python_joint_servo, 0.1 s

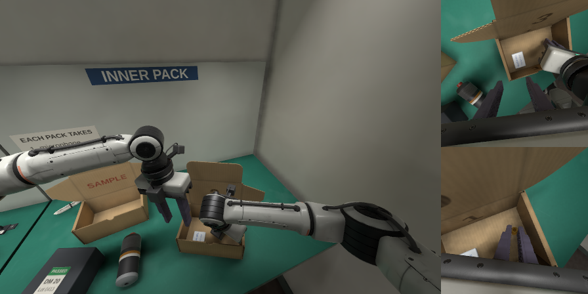R joints 70 3 -95 89 50 -94 116, 457 9 34, 32 -19 -93, -47 -88 1, 15. L joints 83 49 -81 116 92 -91 60, 398 172 173, -3 -11 -99, -10 -99 11, 54. Torso joints 398. Base. Camera 159 12 589, 84 11 -53, 13 -99 0
right.servo_j([1.216, 0.058, -1.656, 1.548, 0.878, -1.643, 2.022])
right.gripper.move(0.015)
left.servo_j([1.456, 0.864, -1.410, 2.020, 1.609, -1.585, 1.047])
left.gripper.move(0.054)
torso.move(0.398)
base.move(0.000, 0.000, 0.000)

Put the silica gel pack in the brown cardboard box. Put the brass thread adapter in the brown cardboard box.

right.servo_j([1.203, 0.060, -1.660, 1.537, 0.868, -1.625, 2.018])
right.gripper.move(0.025)
left.servo_j([1.455, 0.864, -1.410, 2.018, 1.609, -1.584, 1.045])
